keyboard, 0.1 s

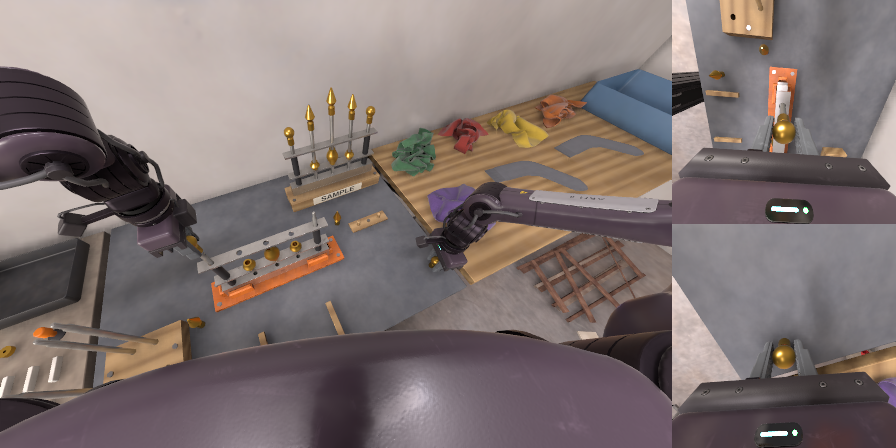R 304 645 282, 0 100 0, -16 0 99, 29. L -290 402 213, -2 100 1, -41 -2 91, 29. Base. Camera 1519, 0 83 55, 100 0 0

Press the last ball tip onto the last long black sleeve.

R> x28 L> f7 x29
